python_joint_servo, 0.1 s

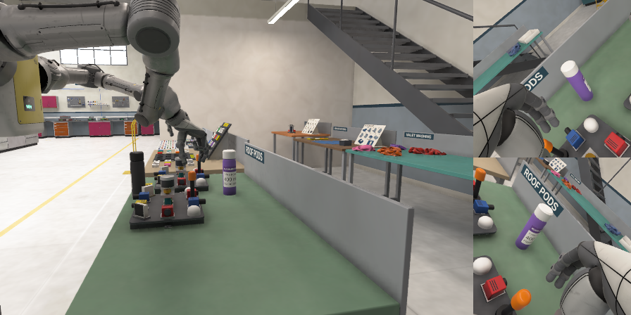R joints 90 40 -107 120 33 -58 100, 591 17 191, 3 -1 -100, 92 39 3, 55, tips 13 14 134, 26 86 135, 7 85 135, -11 44 70. L joints 50 93 -62 124 66 -42 37, 586 392 258, 0 0 -100, -94 35 0, 45, tips 14 -20 134, 26 -81 136, 7 -82 136, -11 -43 71. Torso joints 764. Base. Camera 422 -1014 349, 30 94 -15, 95 -30 -1
right.servo_j([1.571, 0.704, -1.861, 2.087, 0.578, -1.015, 1.743])
right.gripper.move(0.055)
right.move_thumb(0.013, 0.014, 0.134)
right.move_index(0.026, 0.086, 0.135)
right.move_middle(0.007, 0.085, 0.135)
right.move_ring(-0.011, 0.044, 0.070)
left.servo_j([0.874, 1.615, -1.076, 2.166, 1.160, -0.734, 0.638])
left.gripper.move(0.045)
left.move_thumb(0.014, -0.020, 0.134)
left.move_index(0.026, -0.081, 0.136)
left.move_middle(0.007, -0.082, 0.136)
left.move_ring(-0.011, -0.043, 0.071)
torso.move(0.764)
base.move(0.000, 0.000, 0.000)

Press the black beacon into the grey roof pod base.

right.servo_j([1.594, 0.840, -1.865, 2.164, 0.609, -0.969, 1.690])
right.gripper.move(0.073)
right.move_thumb(0.011, 0.004, 0.134)
right.move_index(0.026, 0.096, 0.135)
right.move_middle(0.007, 0.096, 0.135)
right.move_ring(-0.011, 0.044, 0.071)
left.servo_j([0.875, 1.615, -1.075, 2.166, 1.160, -0.735, 0.637])
left.move_thumb(0.013, -0.020, 0.135)
left.move_index(0.026, -0.082, 0.136)
left.move_middle(0.008, -0.082, 0.135)
left.move_ring(-0.011, -0.044, 0.070)
